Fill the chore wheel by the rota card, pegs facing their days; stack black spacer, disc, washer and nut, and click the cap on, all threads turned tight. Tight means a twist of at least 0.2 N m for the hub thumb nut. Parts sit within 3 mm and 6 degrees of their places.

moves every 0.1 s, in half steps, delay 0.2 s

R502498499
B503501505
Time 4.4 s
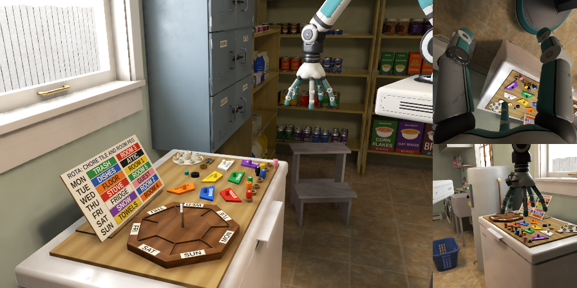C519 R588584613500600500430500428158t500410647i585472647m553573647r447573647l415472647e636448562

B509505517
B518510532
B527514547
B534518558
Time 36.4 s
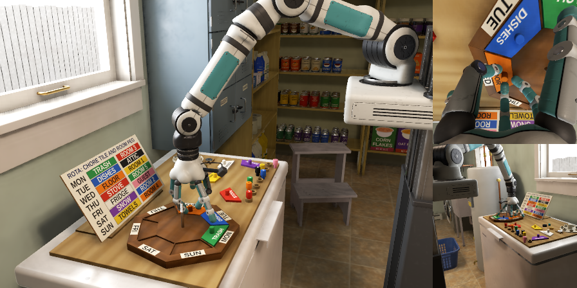C519 R478633492501600500404501470027t500479647i609465633m513517647r487517647l393465634e543493509

R532448536500506502500
R550458558500510500500i501500499
R560474571500514498500
R568492578500514498500
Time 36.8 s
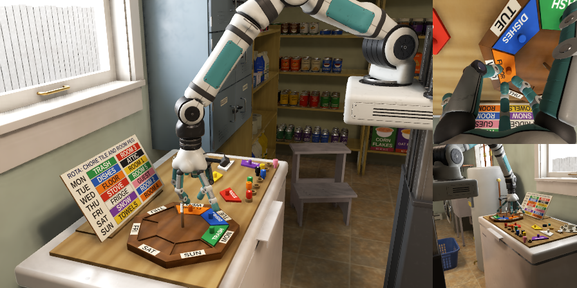C519 R481625495500600500404500472027t500479647i612463629m513518647r487517647l387463629e547485511

R567500580500514500500
R568510578500514500500
R566522576500514500500
R553532560500512500500
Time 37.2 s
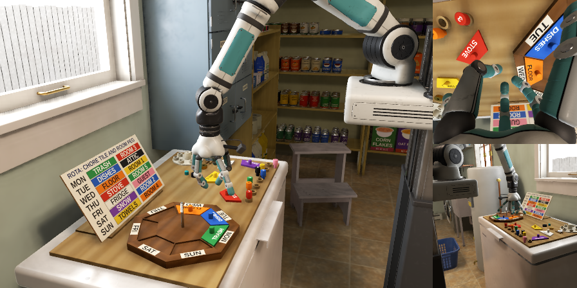C519 R494622511500600500402500482027t500479647i613464629m513518647r487517647l387463629e551475520

R530538536
R515532514
R506514505
hold
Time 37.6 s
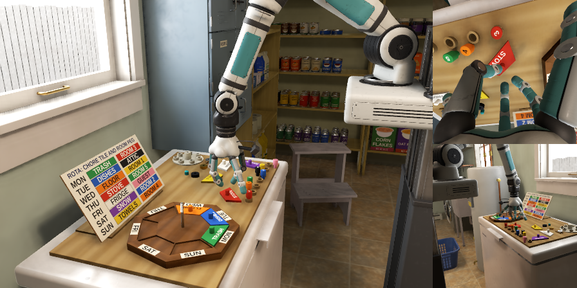C519 R505629524500600499400500490027t500479647i613464629m513518647r487517647l387463629e551475526

hold
hold
R504510500t500504500m498497500r503497500
R506520503t500505500m497496500r504496500
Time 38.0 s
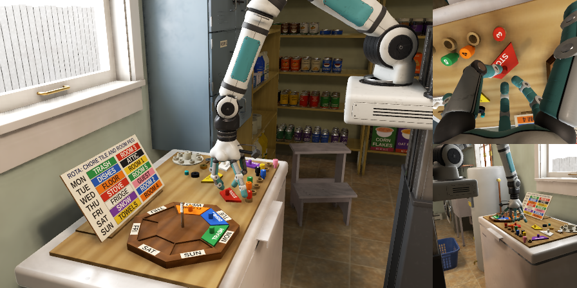C519 R505631524500600500400500490027t500479647i613464629m513518647r487517647l387463629e550476526

R506524503t500505500m497496500r504496500
R502520502t500505500m497495500r503495500
R502512500t500505500m497495500r503495500
R502502500t500505500m497495500r503495500
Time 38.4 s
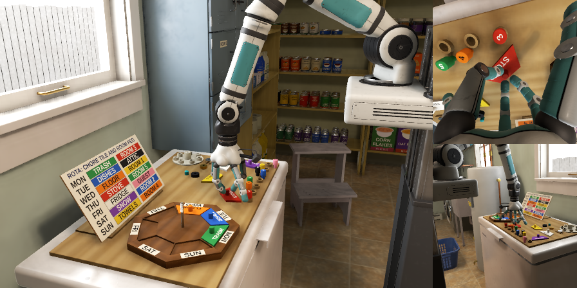C519 R506635524500600500400500490018t500483647i613464629m510514647r490514647l387463629e548479527

Rt500505500m496495499r504495499
Rt500502498m498498498r502497498
Rt500506496i499500502m496495496r504495496l502500501
R502496500t500510493i496501503m494492494r506492494l505501504
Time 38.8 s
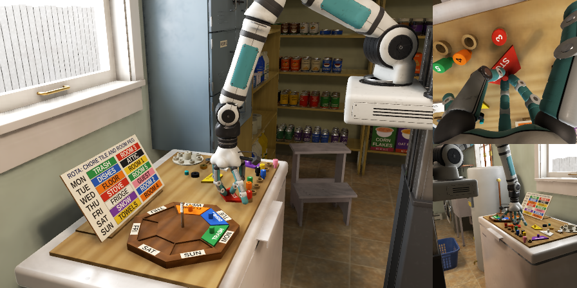C519 R506636524500600500400500490010t500487648i613464629m508511648r492510648l387463629e547480526

R500478500t500512493i494502505m494492494r507492494l506502505
R494458495500494500500t500511494i494502505r506492494l506502505
R474450479500472500500i494502505l506502505
R454456463500450500500i494502505l506502505
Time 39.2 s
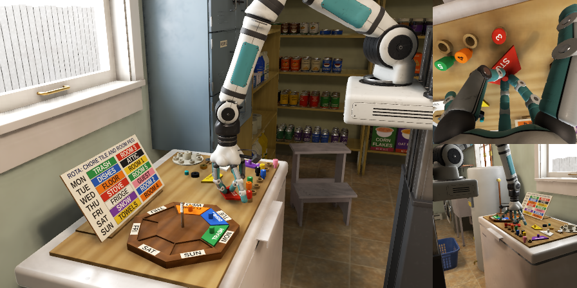C519 R505633524500600500401500490008t500488646i608465632m508510646r493510647l392465633e548479526

R445468455500434500500i494502504l506502504
R445478455500426500500i494502504l506502504
R446486458500424500500i494502504l506502504
R448490460500424500500i493502504l507502504
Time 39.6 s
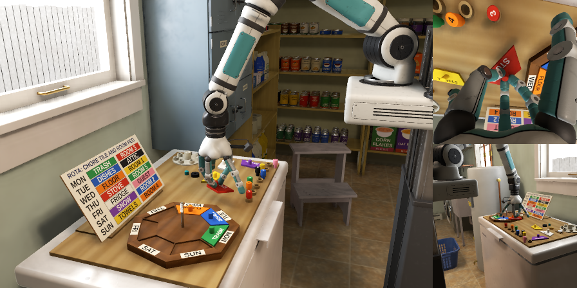C519 R495625516500600500412500452008t500488646i602467638m508510646r493510647l399467639e550476523

R446490458500424500500i493502504l507502504
R446490458498424502500i493502504
R446492458498424502500i495502503l504502502
R446494458500424502500
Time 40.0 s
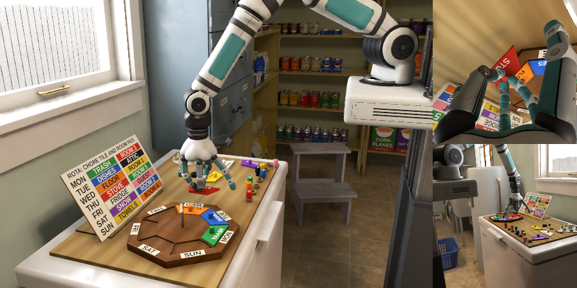C519 R483623506501600500453501412008t500488646i594469642m508510646r493510647l407469643e548481518

R446496458500424500500
R446498458500424500500i498501501l502501501
R445504455500428502500
R445512455500434502500
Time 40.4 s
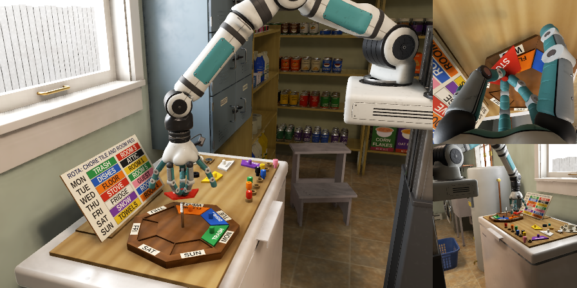C519 R471622497501600500509500400008t500488646i590471645m508510646r493510647l409471645e544489513

R459524467500458502500
R480532484498482502500
R494522495
R500506500
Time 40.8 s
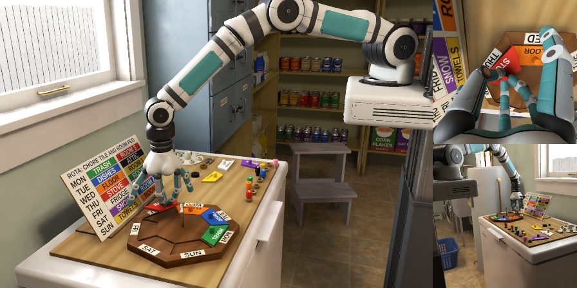C519 R460627489500600501546500411008t500488646i589471645m508510646r493510647l411471645e540502509

hold
hold
R502502502500498500500
R500508502500496500500
R502512502500496500500
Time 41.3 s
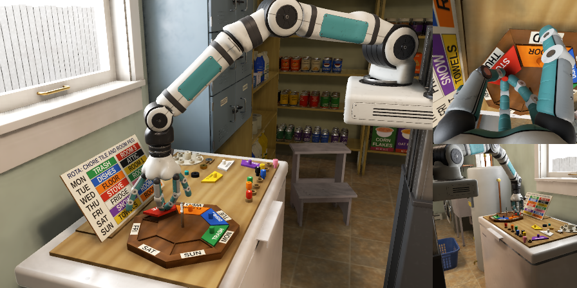C519 R460629488500600500547500412008t500488646i589471645m508510646r493510647l411471645e539505509

R504510500
R506506497
R507500495
R509498493
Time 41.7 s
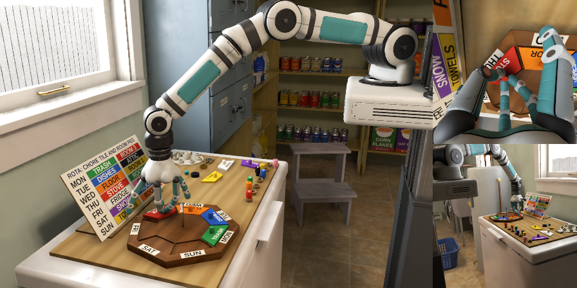C519 R459632488500600500549500413008t500488646i589471645m508510646r493510647l411471645e539507509

R509498493
R508500497
R504502500
hold
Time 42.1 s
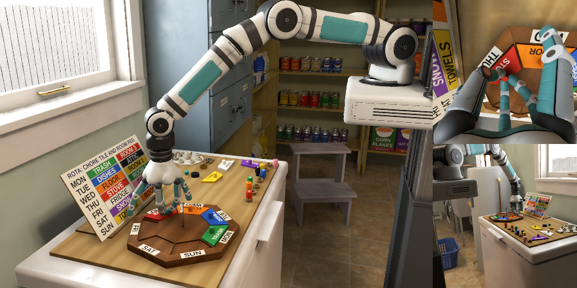C519 R460632487500600500549500413008t500488646i589471645m508510646r493510647l411471645e539507508

R504500502
hold
hold
hold
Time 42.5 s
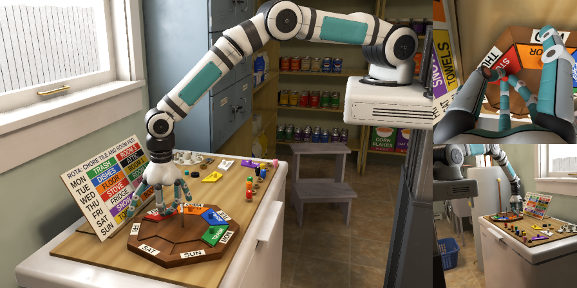C519 R460633487500600500549500413008t500488646i589471645m508510646r493510647l411471645e539507508

Rt500505497m497496498r503496498
Rt500499500m500499500r500499500
Rm500501500r500501500
Rm501501500r500501500
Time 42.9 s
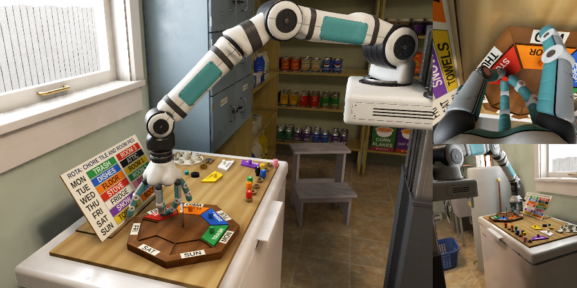C519 R460633487500600500549500413009t500488646i589471645m508510647r492510647l411471645e539507508

Rt500500499r500501499
Rt500499499m501501499r499501499
Rt500495500i502499499m503504500r497504500l498499499
R502498500t500491500i512496493m504506500r495506500l488496493
Rt500493500i516495491r496506500l485495491
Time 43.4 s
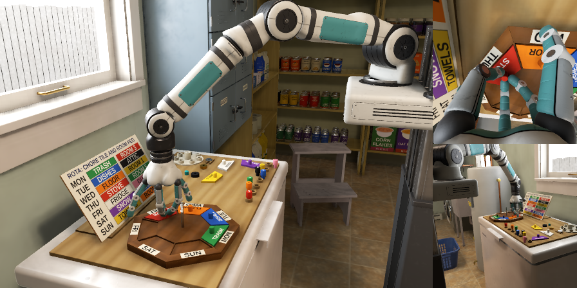C519 R461633487500600500549500413013t500485646i589471645m509511646r491511646l411471645e539507508

Rt500497500i517494489l485495490
Ri513496490l488496491
Ri508497493l491497492
R502486502i506498495l493498494
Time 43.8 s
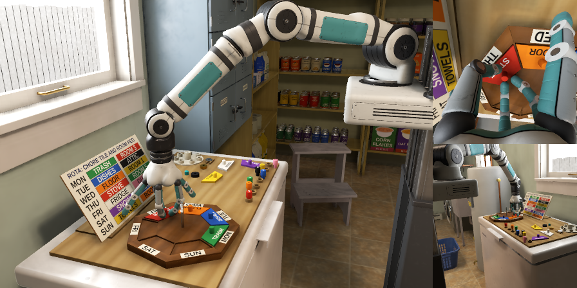C519 R460633487500600500549500413026t500478646i605466636m512517646r487517646l396466636e539508508

R502468502
R510454517l498499498
R521450547
R532456574500502500500
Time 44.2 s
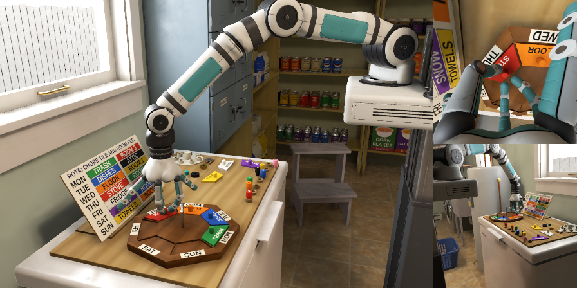C519 R461629487500600500549500413027t500479646i613463629m513517647r487518646l388464630e540505508

R538472589500504500500
R541488595500504498500l499500500
R541496597502504498500
R541498597502504500500
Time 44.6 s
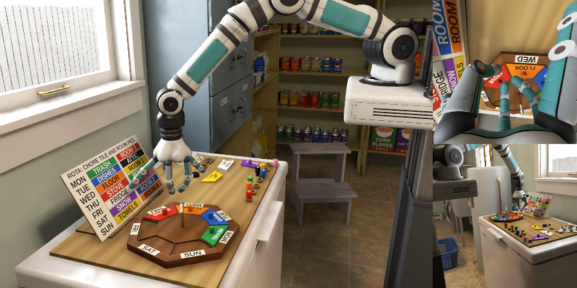C519 R467621503500600500548500412027t500479646i613463629m513517647r487518646l388464629e542492515

R541498595500504500500
R541498597500506500500
R541500597
R541500597500504500500
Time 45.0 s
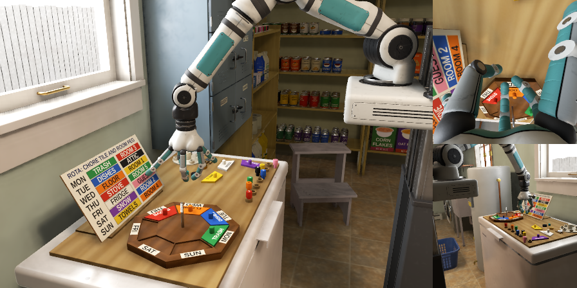C519 R477621527500600500544500410027t500479646i613463629m513517647r487518646l387463629e546483528

R541498597500504500500
R541498597502506498500
R541500597
R541500597500504500500
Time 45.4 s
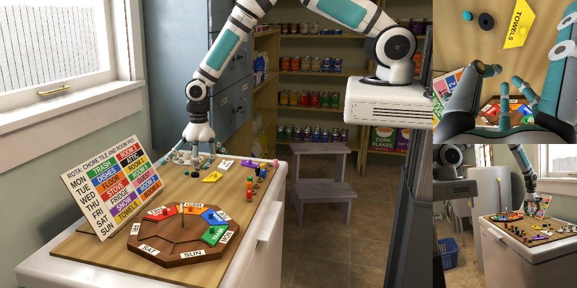C519 R484622545500600499542500409027t500479646i613463629m513517647r487518646l387464629e548480537

R543500598500506500500
R541500597
R541502595502504500500
R539508595
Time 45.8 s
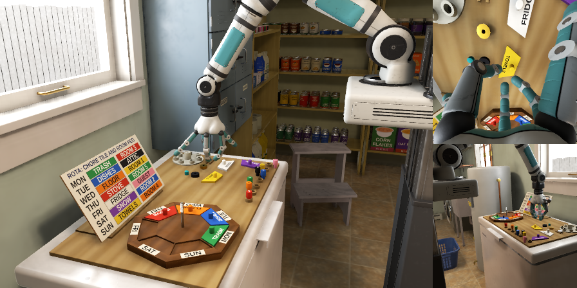C519 R493622567500600500538499408027t500479646i613463629m513517647r487518646l387464629e551478549

R540518593500504500500
R534530574
R521538543
R508530517
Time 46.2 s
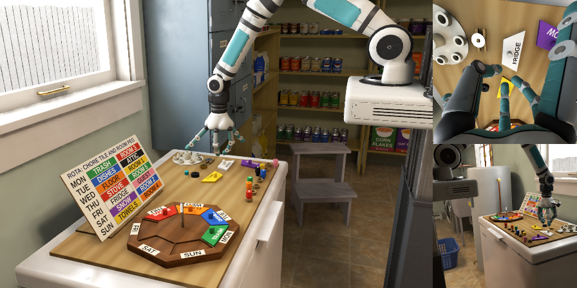C519 R501625587500600499536499407027t500479646i613463629m513517647r487518646l387464629e555479560

R504514504
hold
hold
hold
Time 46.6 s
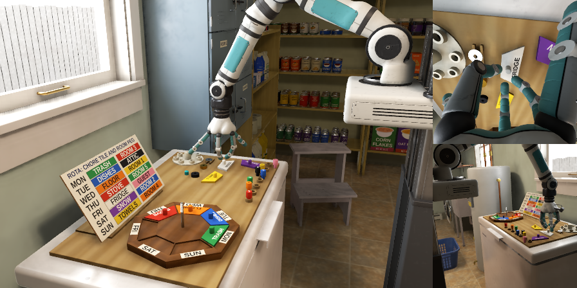C519 R503631591500600500536500407027t500479646i613463629m513517647r487518646l387464629e554483565

R506490499500504500500
R512486499500508500500
R512496501500508500500
R508508501
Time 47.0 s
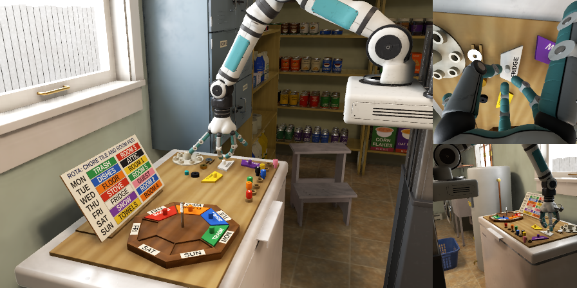C519 R503629590500600500534500406027t500479646i613463629m513517647r487518646l387464629e554483565

R504508500500502500500
R502502500
hold
hold
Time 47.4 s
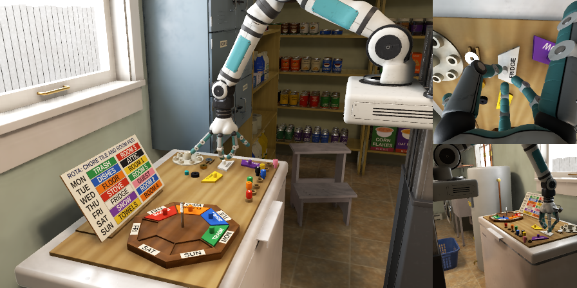C519 R504631590501600500531500405027t500479646i613463629m513517647r487518646l387464629e554483565

R502508500t500503500m498497500r502498500
R502520500t500504500m497496500r503497500
R502524500t500504500r503497500
R502522500t500504500m497496500r503496500
R502512500t500504500m497496500r502496500
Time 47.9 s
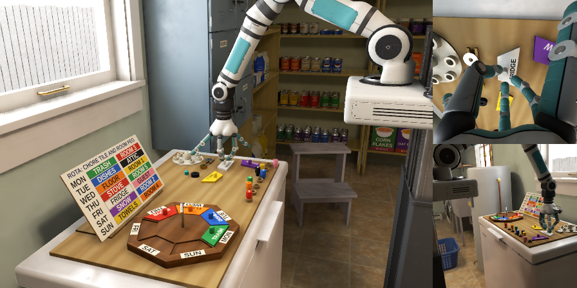C519 R504633590501600500531500405023t500481646i613463629m512515647r488516646l387464629e553484565

Rt500504500m497496500r502496500
R502498500t500504500m497496500r503496500
Rt500505500m496495500r503496500
Rt500499500m499499499r503496500
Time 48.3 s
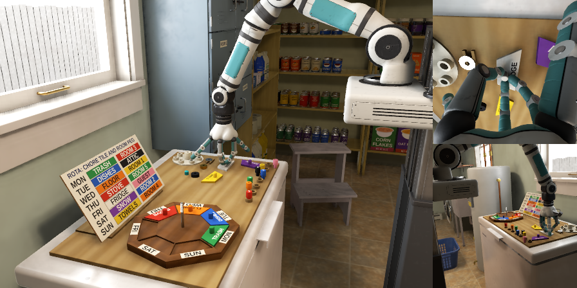C519 R504636590501600500531500405013t500486646i613463629m508511647r491512647l387464629e552487566

Rt500504498m497496497r502497498l501500501
Rt500508495i497501503m495494495r504495495l503501503
R502496500t500512493i493502506m493492494r506493494l507502506
R500474498t500510494i493502506m495493495r505494495l508502506
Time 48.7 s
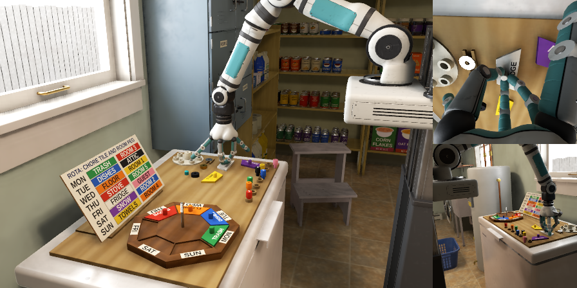C519 R504636590501600500531500405009t500486647i613463629m507509647r492510647l387464629e552487566

R499450492500502500500t500509495i493502506l507502506
R488434466500512500500i494502505m495493495l506502505
R475434439500524500500i494502505l506502504
R463450415500542500500t500509495m494492495r505493495
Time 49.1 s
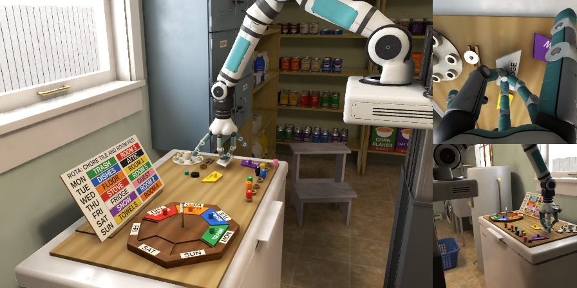C519 R504629589501600500529500404008t500488646i605466636m507509647r492510646l395466636e554483565

R459470403500560500500t500510494l503501502
R457484398500570500500l505502503
R457490398500574500500r506493495l506502504
R457494399498576500500
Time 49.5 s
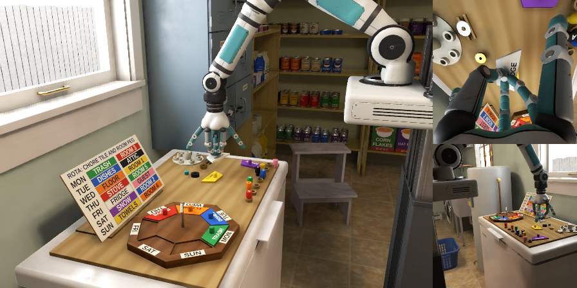C519 R495620570500600501494501400008t500488646i600467640m507509647r492510646l401468640e554476553

R457494399498576502500
R457494400500576502500
R457494400500576500500
R459494399498576500500
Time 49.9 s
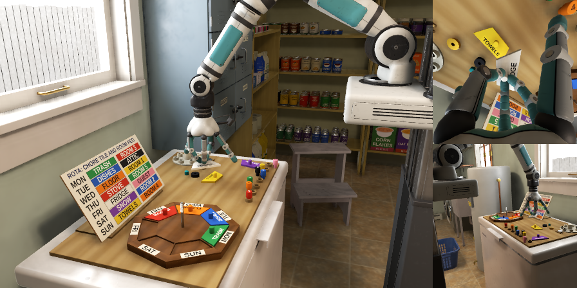C519 R485619547500600500441501419008t500488646i600467640m507509647r492510646l406470644e550477541

R459494399498576502500
R457494400500576502500
R457494400500576500500
R457494399498576502500
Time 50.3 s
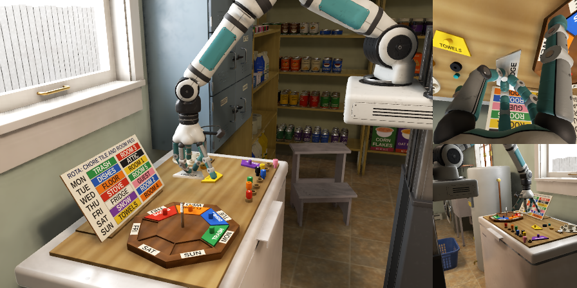C519 R476618525500600500407501464008t500488646i600467640m507509647r492510646l407470644e547481529

R457494399498576502500
R457494400500576500500
R457494400500576500500
R459498399500574502500
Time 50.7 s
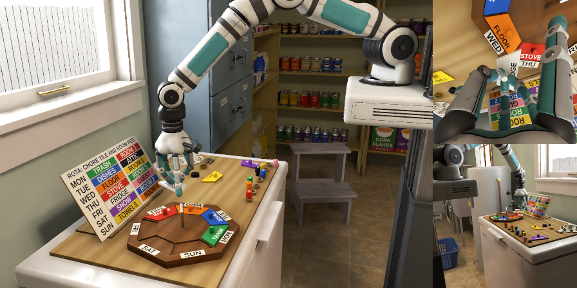C519 R466617503501600500402501520008t500488646i600467640m507509647r492510646l407470644e544488517

R459504401500570502500
R462518409498554502500
R465534420498538502500
R478546445500522502500
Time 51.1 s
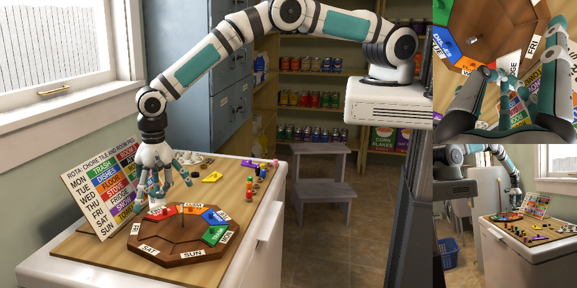C519 R456618481501600501426500567008t500488646i600467640m507509647r492510646l407470644e541502507

R491548475
R499532494
R502510500498500502500
hold
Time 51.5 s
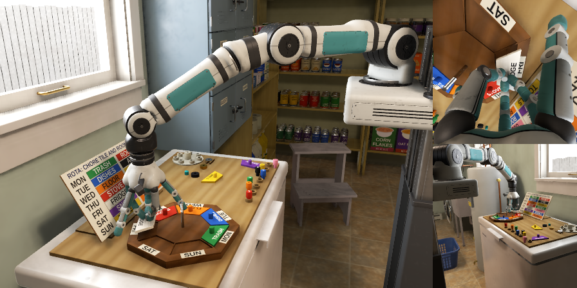C519 R451628470501600501435500576008t500488646i600467640m507509647r492510646l407470644e539522501

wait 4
R504496502
hold
R504496502
hold
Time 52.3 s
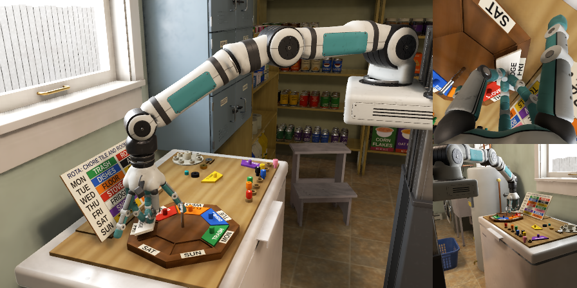C519 R451629470500600500435500576008t500488646i600467640m507509647r492510646l407470644e539523501

hold
R502502500500498500500
R502508500
R504512500500498500500t500509495m495491494
R504510500
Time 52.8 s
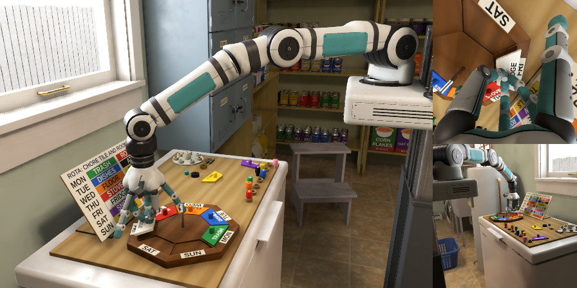C519 R451629470500600500435500576008t500488646i600467640m507509647r492510646l407470644e539523501

R508506501
R512500501
R514498502
R514498502
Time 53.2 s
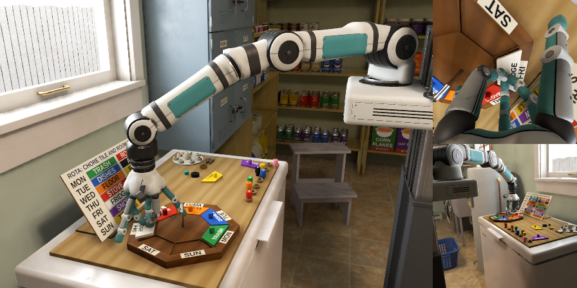C519 R452632470500600500434500575008t500487646i600467640m507509646r492510646l407470644e539526501

hold
R506500503
R504500502
R502500502
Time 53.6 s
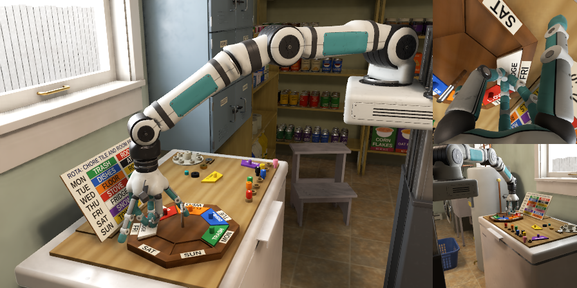C519 R453632470500600500434500575008t500488646i600467640m507509646r493510646l407470644e539522500

hold
hold
hold
Rt500505498m497496498r502496498
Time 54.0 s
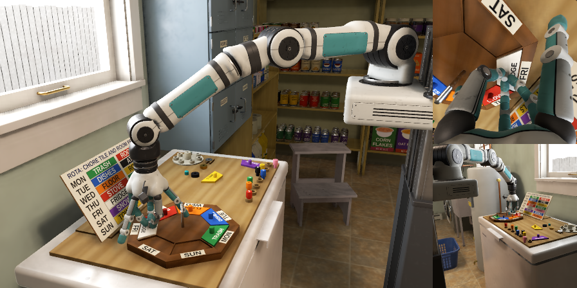C519 R453632470500600500434500575008t500488646i600467640m507509646r493510646l407470644e539523500

Rt500501500m500499500r500499500
R504498500t500499500m500501500r500501500
Rm500501499
Rt500499499m501501499r500501499
Rt500499499r499501499
Rt500495500i501500499m503504500r497504500l499500499
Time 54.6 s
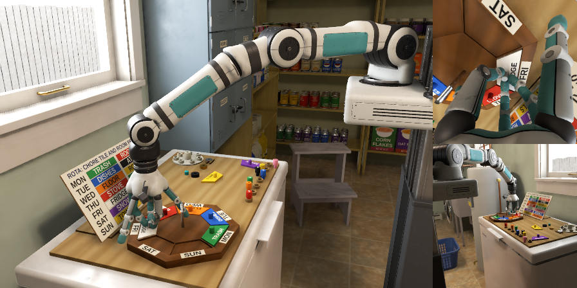C519 R453632470500600500434500575011t500486647i600467640m508511647r492511647l407470644e539524500

Rt500493500i506498495m505507500r495506500l490497493
Ri507498494m504506500l489496492
Ri509497493l487496491
Ri508497493r499501501l489496492
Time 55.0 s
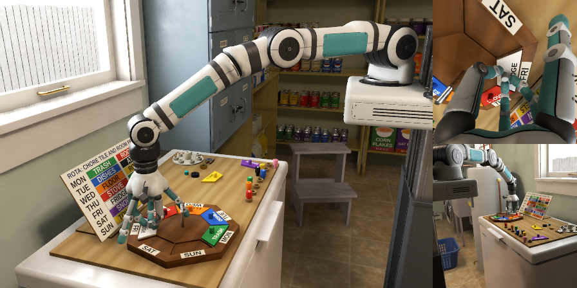C519 R453633470500600500434500575022t500481646i602467638m511515646r489515646l403469641e539524500

Ri506498495l491497493
R502486502i503499497
R502466502i503499497l497499497
R507442509500498500500
